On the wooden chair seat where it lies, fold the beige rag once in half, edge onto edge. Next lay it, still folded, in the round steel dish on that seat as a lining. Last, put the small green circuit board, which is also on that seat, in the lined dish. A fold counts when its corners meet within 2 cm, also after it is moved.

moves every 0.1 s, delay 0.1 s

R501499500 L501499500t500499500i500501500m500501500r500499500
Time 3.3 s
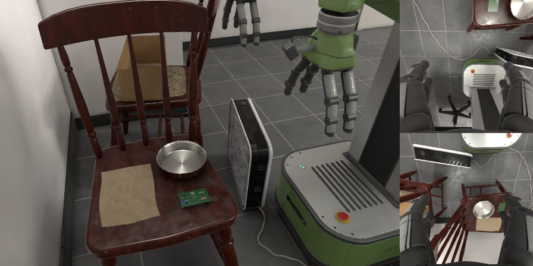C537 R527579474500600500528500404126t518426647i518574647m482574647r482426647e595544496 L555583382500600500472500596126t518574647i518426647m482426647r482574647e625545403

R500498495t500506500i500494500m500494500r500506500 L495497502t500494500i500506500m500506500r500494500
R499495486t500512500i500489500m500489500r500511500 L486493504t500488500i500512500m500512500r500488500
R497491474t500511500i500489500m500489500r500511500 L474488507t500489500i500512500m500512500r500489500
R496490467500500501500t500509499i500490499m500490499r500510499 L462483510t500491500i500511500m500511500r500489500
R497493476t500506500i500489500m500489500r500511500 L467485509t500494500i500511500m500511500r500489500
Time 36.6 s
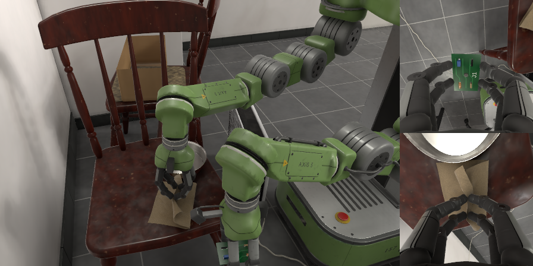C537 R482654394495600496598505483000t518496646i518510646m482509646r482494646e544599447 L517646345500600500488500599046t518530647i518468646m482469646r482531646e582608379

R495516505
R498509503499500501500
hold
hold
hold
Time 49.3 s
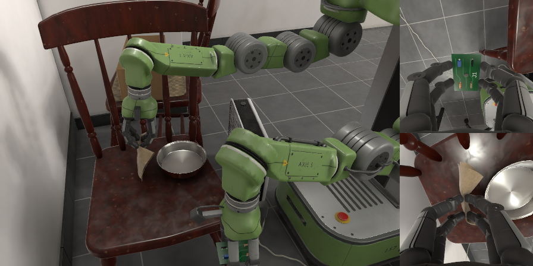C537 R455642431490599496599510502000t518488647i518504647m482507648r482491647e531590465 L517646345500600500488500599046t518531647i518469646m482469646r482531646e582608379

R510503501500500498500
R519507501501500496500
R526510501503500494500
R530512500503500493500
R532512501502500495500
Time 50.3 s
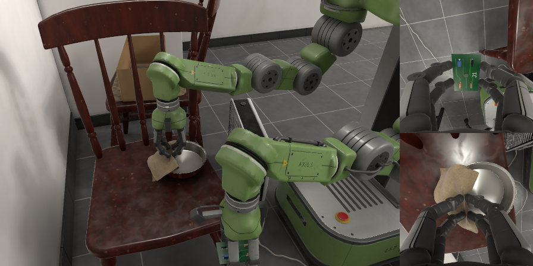C537 R477651431499600499600501502000t518489647i518504647m482507648r482491647e545608467 L517646345500600500488500599046t518531647i518469646m482469646r482531646e582608378

R527512501
R520510501
R512506501
hold
hold
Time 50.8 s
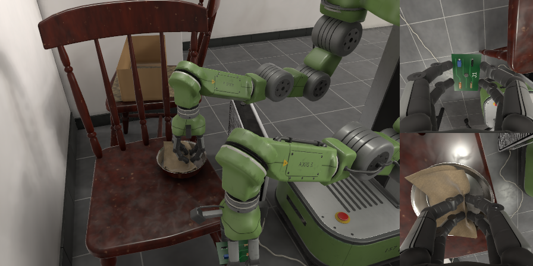C537 R491657431500600499600500502000t518488647i518504647m482507648r482491647e555616469 L517646345500600500488500599046t518531647i518469646m482469646r482531646e582608378

hold
hold
hold
R500500500
hold
hold
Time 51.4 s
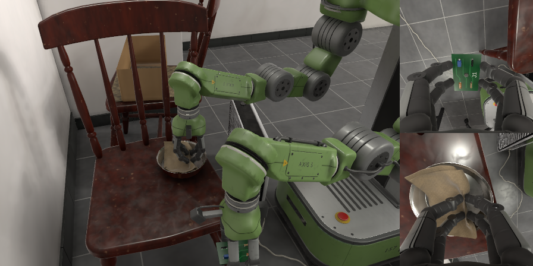C537 R491657431500600500600500502000t518488647i518504647m482507648r482491647e555616469 L517646345500600500488500599046t518531647i518469646m482469646r482531646e582608378

hold
R500499500t500529483i500461469m500459469r500540471
R499498500t500515491i500480485m500478485r500522486
R498498500t500498498i500506497m500503496r500498497
R498498501t500491500i500516499m500513499r500489499
R498497501t500489502i500518501m500515500r500487501
R498495501t500492502i500514502m500513502
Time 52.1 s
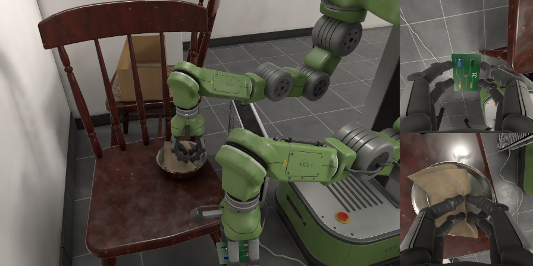C537 R490657431500600500600500502006t518487645i518508645m482509645r482489645e554615469 L517646345500600500488500599046t518531647i518469646m482469646r482531646e582608378

R499490501t500498501i500505501m500505501r500496501
R501485501500502500500
R505480501500507500500t500501500i500499500m500499500
R510480503499512501500 L500499502
R515486506495514502500 L497499510
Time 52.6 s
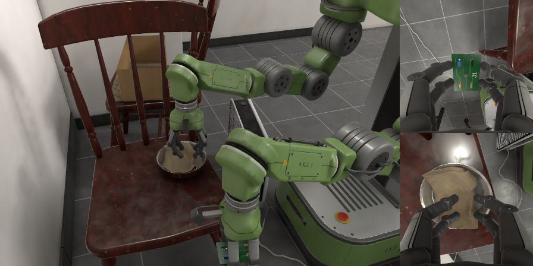C537 R490651431500600500600500498025t518479647i518521647m482521647r482479646e553611469 L517646345500600500488500599046t518531647i518469646m482469646r482531646e582608378

R519493510491514503500e521513518 L493499520500501500500
R521497512489514503500 L488499534
R522497513488514503500 L484498545499501501500
R523498513488514502500 L482499551499502501500
R523498512489513502500e513514511 L481500553500502500500e489500523
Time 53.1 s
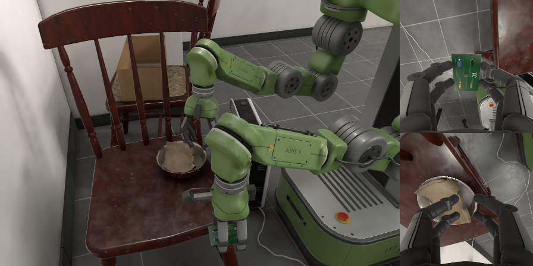C537 R499646436493599485596503472025t518480647i518520647m482520647r482479646e565619478 L512646358500600500490500599046t518531647i518469646m482469646r482531646e581607385

R523499512490514503500 L481499554501502500500
R524499513491515503500 L481499554
R527498514493515503500 L481499553500501501500
R528499513495516503500 L480500553500502501500
R529500513496517502500 L481500553
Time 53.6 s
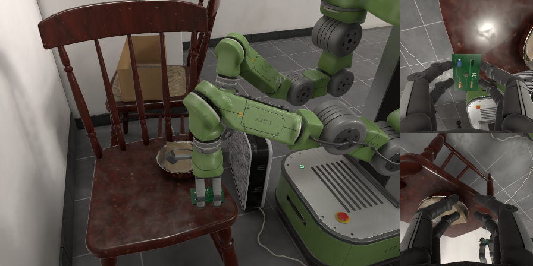C537 R511645442481594471585501448025t518480647i518520647m482520647r482479646e579632487 L502646386500600500493500600046t518531647i518469646m482469646r482531646e575605397

R528500513496517502500 L481499554500502500500
R525500512497515502500 L481499554
R520500509498512501500 L481499553501502501500
R512500505499507500500 L481500550
R504500502500502500500 L482500546500502501500
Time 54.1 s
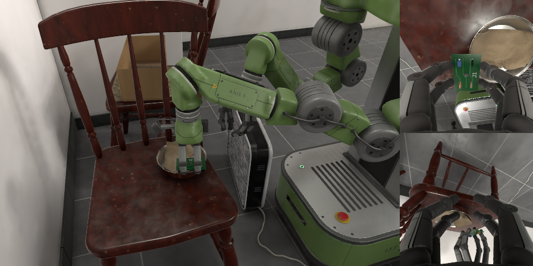C537 R523645448469591472569501427025t518480647i518520647m482520647r482479646e593640493 L492646412501600499495501600046t518531647i518469646m482469646r482531646e566599410

L487499536
L491499525
L496499512
hold
L500499499501500501500
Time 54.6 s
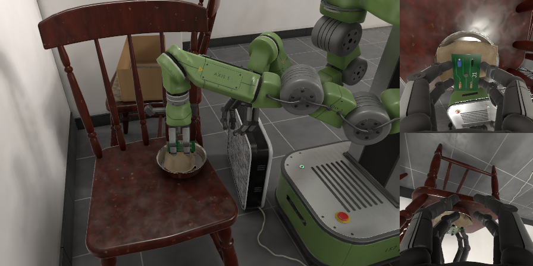C537 R525645449468591472566500425025t518480647i518520647m482520647r482479646e594641493 L484646431501600499498501600046t518531647i518469646m482469646r482531646e559594419

hold
L501499499
hold
R501500499
hold
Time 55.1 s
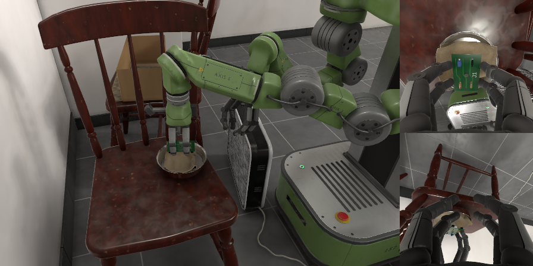C537 R525645449468591472566500425025t518480647i518520647m482520647r482479646e594641493 L484646431500600500498500600046t518531647i518469646m482469646r482531646e560595419

hold
R501499499
hold
hold
L500507500
